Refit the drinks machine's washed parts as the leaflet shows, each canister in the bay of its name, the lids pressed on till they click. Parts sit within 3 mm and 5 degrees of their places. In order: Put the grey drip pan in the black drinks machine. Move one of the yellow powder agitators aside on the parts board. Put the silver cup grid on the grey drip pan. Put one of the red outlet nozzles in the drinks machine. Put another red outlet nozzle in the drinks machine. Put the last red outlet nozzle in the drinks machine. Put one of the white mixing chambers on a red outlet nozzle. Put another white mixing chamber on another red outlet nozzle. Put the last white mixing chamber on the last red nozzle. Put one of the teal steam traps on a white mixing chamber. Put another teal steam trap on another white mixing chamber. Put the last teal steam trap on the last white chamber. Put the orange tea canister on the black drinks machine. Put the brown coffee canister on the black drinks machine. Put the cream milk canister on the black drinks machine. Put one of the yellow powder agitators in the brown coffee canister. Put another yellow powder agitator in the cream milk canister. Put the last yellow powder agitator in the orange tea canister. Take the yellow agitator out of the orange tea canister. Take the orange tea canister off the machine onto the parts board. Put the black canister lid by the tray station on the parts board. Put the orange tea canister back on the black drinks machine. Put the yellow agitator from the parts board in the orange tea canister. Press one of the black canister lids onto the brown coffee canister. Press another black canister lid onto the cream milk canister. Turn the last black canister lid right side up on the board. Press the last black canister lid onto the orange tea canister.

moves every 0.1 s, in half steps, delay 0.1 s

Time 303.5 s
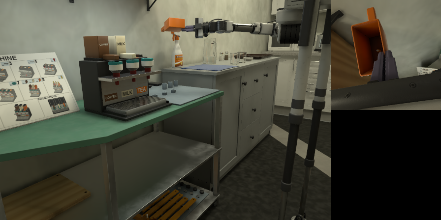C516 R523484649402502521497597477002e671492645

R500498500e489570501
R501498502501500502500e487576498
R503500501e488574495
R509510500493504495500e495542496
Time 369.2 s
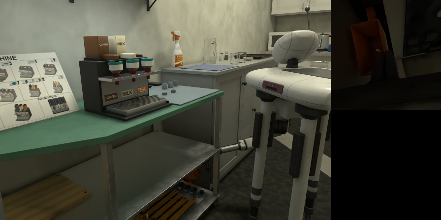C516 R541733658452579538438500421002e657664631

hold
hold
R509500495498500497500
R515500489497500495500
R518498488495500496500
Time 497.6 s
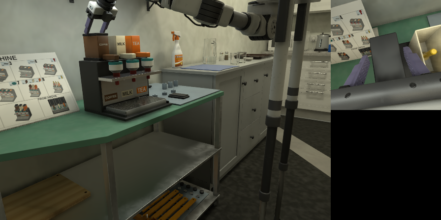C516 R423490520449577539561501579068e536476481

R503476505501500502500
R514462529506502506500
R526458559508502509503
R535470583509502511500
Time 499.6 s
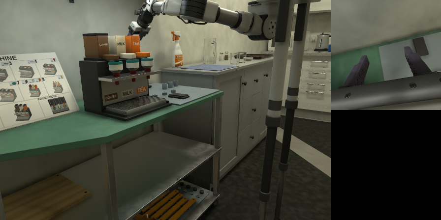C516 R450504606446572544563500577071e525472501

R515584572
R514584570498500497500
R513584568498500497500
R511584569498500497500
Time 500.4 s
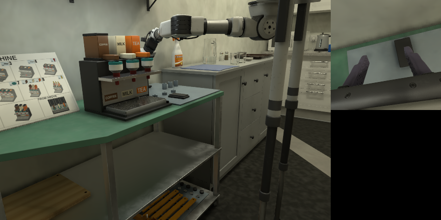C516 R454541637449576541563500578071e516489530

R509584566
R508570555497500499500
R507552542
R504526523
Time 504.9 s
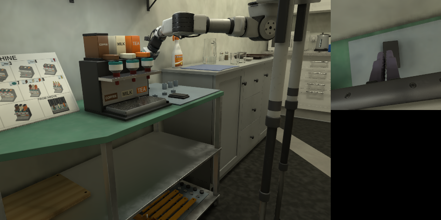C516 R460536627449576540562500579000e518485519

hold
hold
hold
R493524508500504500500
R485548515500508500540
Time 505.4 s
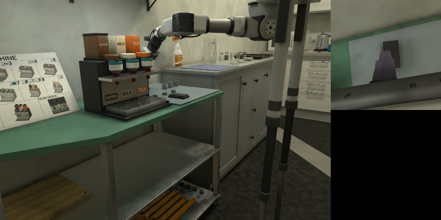C516 R460536627449576540562500579000e518485519

R480574522500512500540
R478582526500512500540
R481576524500512500540
R485556518500510500540
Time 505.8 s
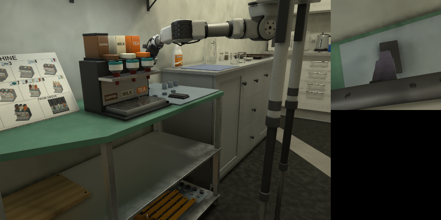C516 R456549631453577543567500574000e517493523

R491530509501506502540
R497510504501502502540
R500502500500500500540
R500500500500500500540
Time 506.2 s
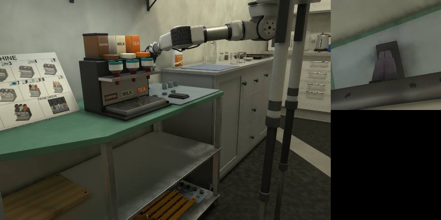C516 R454557633454576546571500571014e517498526

R500500500500500500540
R500500500500500500535
hold
hold
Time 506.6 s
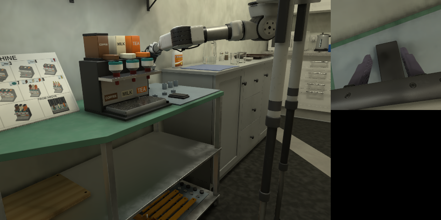C516 R454557633454576546571500571070e517498526

hold
R500514500
R502528499
R502540499
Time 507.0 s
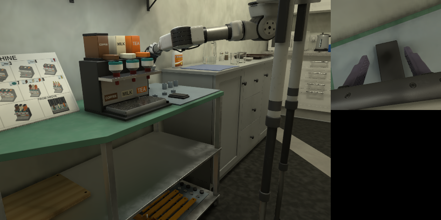C516 R454559633454577545571500571070e517498526

R501542502
R501540502500498500500
R500532500
R501520497
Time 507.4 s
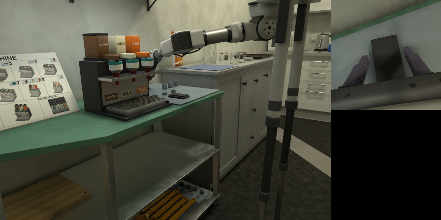C516 R454568634454577545570500571070e517504527

hold
R500500500
R500498500500500500460
R500498500500500500460
R500500500500500500460
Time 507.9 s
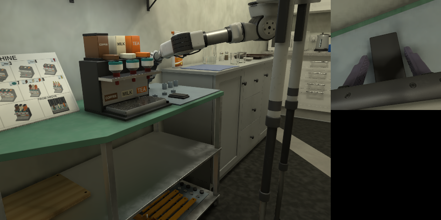C516 R454569633454576545570500571070e517505527

R500500500500500500460
R500500500500500500490
R500500500500500500490
R500500500500500500490
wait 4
R500488500
R499474498
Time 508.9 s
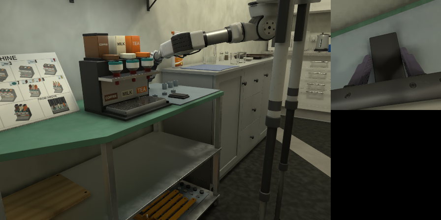C516 R454569633454577545570500571057e517504527

R501446486
R504424470500498500500e499450466
R507408455500496500500
R508406445499496498500
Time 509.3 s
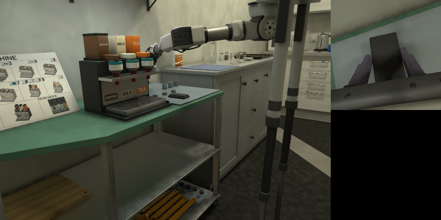C516 R455554628453576545569500572057e517495520

R508406441499496498500
R509406438500496500500
R510406437500496500500
R510406435500496500500
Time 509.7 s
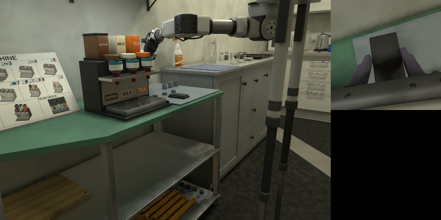C516 R457534615452576543567500574057e521484508

R510406437499496498500
R512406436
R512408436500498500500
R513408433
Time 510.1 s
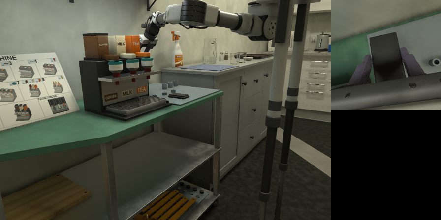C516 R460515602451577542565500576057e527474496

R512410431
R512414427
R511418421500498500500
R508424415
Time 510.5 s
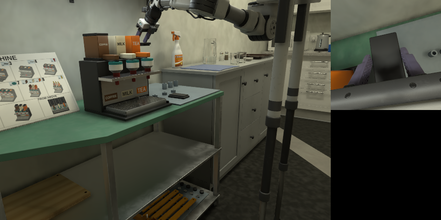C516 R463497586451576542565500576057e536467485

R504432408500498500500
R497440405
R486454400499498498500
R472468397499496498500
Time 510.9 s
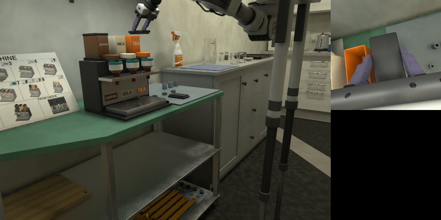C516 R464485570450576541564500577057e543465477

R458484397
R449496400
R442506404500498500500
R437512412501496502500
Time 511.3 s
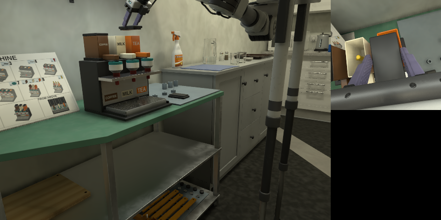C516 R455482548450577540563500578057e549468471

R445514426
R457514444
R476508470500498500500
hold
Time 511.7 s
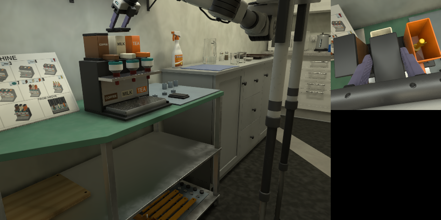C516 R444485533449576540561499579057e548473470

R498500501
hold
R496500505
R478504522498500501500
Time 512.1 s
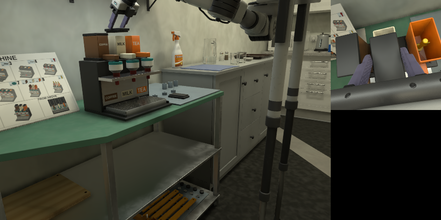C516 R444485533449576540561499579057e548473471

R461508538
R466514530
R486514512499500503500
R499516498
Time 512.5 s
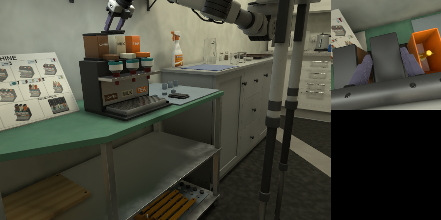C516 R438487539449576539561501579057e542473476

R503518498
R500514500
hold
hold
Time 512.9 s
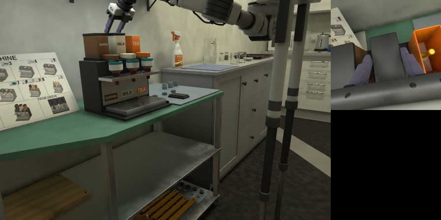C516 R438490539448576539561501579057e543475475

R500518500
R501532502
R500534500
R500530500
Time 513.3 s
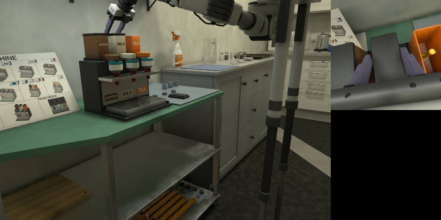C516 R438490539446574540561501579057e543476474

R501512502
R501494502
R501488502
R501488502
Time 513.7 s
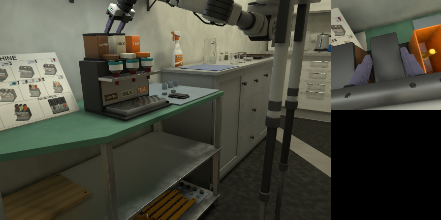C516 R438489539448576539561501579057e543474475

hold
hold
R500506500
R500512500502500499511
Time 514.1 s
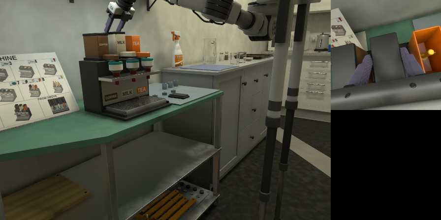C516 R438489539448576539561501579057e543474475

hold
hold
hold
hold
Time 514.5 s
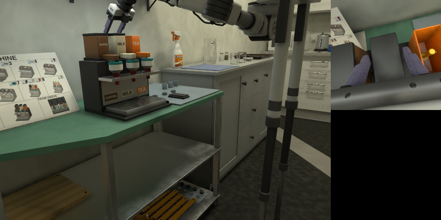C516 R438490539448576539561501579068e543475475

hold
R500500500
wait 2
R500490500
R506478499497500499500
R536468491493498492500
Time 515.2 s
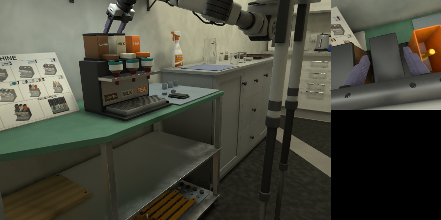C516 R438490539448576539561501579068e543475475

R572470485489498485500
R599486481484498479500
R612508483481498474500
R614532491479498471500
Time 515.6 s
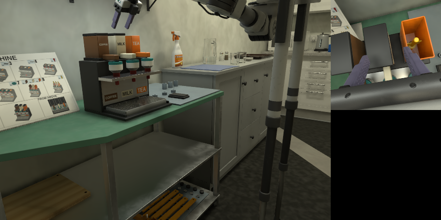C516 R454485536457585531560501580068e551465470

R611548502477500467500
R605562512474500466500
R599570520474498466500
R593576526476498465500
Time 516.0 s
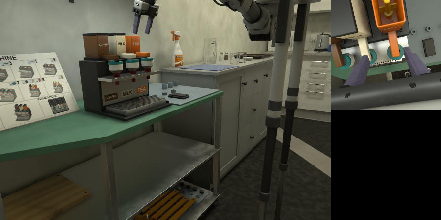C516 R474493537474595518560501580068e554461469

R587578532476500465500
R578580537476500465500
R571582541476498465500
R564584544476498465500
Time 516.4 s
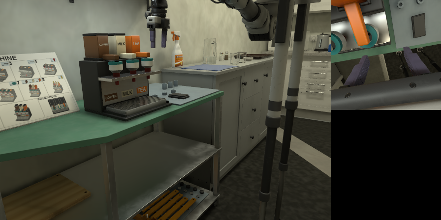C516 R491509543497600501559501581068e550459474

R556584547477500467500
R548588549477500467500
R543590552477500467500
R538590552477498467500
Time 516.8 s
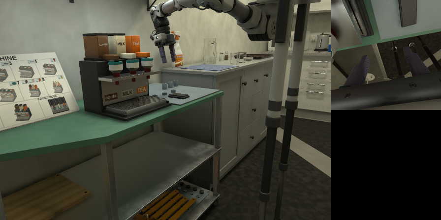C516 R503527553521596484558501581068e537462486

R537590550477498467500
R536590551477500467500
R533588550478500469500e449552602
R528576542481498474500e463542589
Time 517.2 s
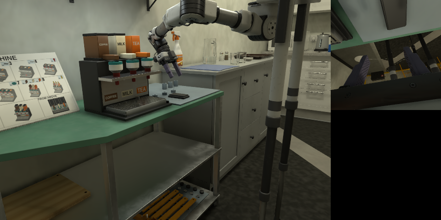C516 R511546564544584469557500582068e523474504

R520558532487498480500e477538566
R512532516494500490500e489526534
R503510505498500497500e497510511
Re500500500
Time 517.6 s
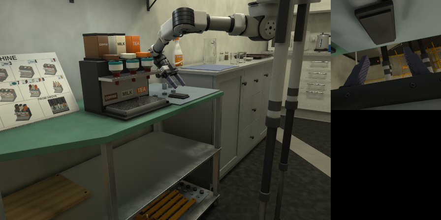C516 R515559571556573461557500582068e518482519

hold
R498502501
R495518503
R491536505
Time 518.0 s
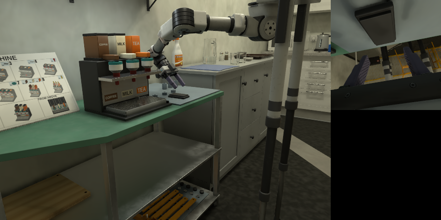C516 R515560571556573461557500582068e518483519

R493544504
R498540501
R500536500
R500530500
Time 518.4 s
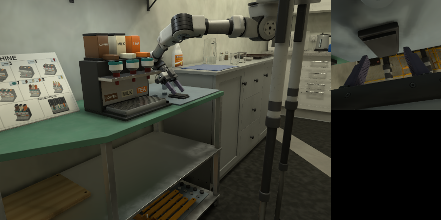C516 R514568571556573461557500582068e517487521

R500518500
hold
hold
R500500500500500500460
R500500500500500500460
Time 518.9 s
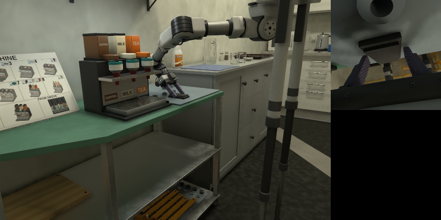C516 R514571571556573461557500582068e517490522

R500500500500500500460
hold
R500500500500500500460
R500500500500500500490
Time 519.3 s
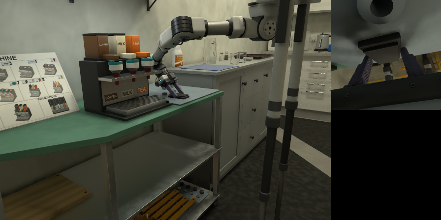C516 R514571571556573461557500582057e517490522

R500500500500500500490
R500500500500500500490
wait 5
R500488500
R497476502501498502500
R485462513506494510500
R470456524511488519500
R459462532516484525500
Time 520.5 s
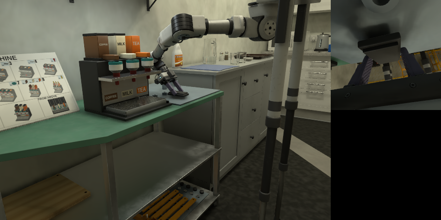C516 R512565573554577465554501584057e517484520

R453474535517482527500
R454482537517482530500
R453484535515482531500
R455486534514482533500
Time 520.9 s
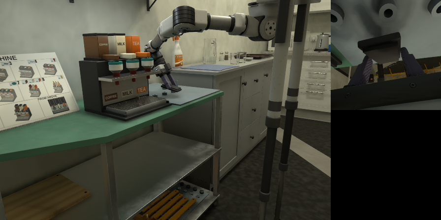C516 R502560580540590481543500590057e519478517

R454488533514482533500
R456490532513482532500
R457492529511482533500
R458494528510484534500
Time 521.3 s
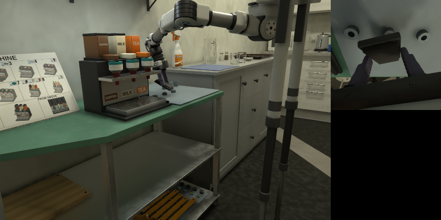C516 R493557587520598493531500595057e520473515

R460494527510484534500
R461496524510484534500
R460496522508484535500
R462498521506484536500
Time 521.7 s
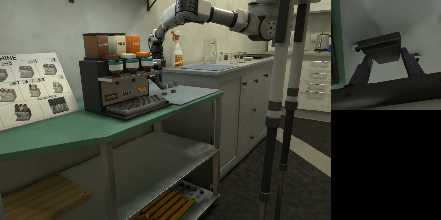C516 R484556592496600500519500598057e521469515

R462498521506484536500
R463500521505484534500
R463500521503484535500
R464500518502484536500e495494528
